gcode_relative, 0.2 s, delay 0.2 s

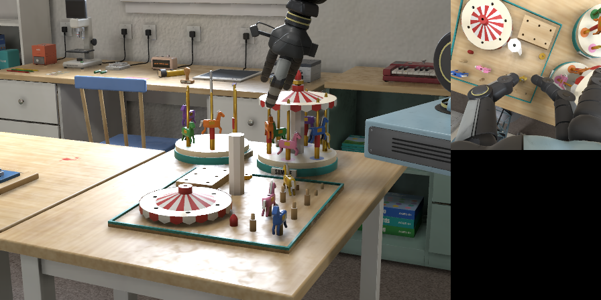R 512 136 247, 25 19 -95, 64 -76 2, 24, tips 0 -26 176, 30 126 156, 0 21 178, -30 124 157. Base. Camera -646 1410 575, 70 -67 -26, -70 -72 -1

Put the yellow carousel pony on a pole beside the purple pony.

G91 G1 X-7.2 Y-2.0 Z-11.1 A-1.4 B1.3 C-7.5 S22.0
M100 (thumb) 0.0 1.3 1.0
M100 (middle) 0.0 2.2 0.6
